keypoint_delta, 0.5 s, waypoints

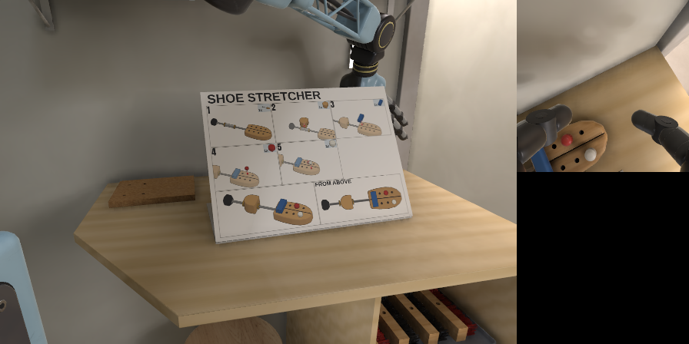R 278 176 939, 8 89 46, 95 7 -31, 66, tips 0 -47 172, 30 124 157, 0 43 172, -30 124 157. Base. Camera 318, 0 31 95, 100 1 0

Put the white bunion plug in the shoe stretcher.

R500500500505499500496498503t500501499i500500500m500500500r500499500 B500500500
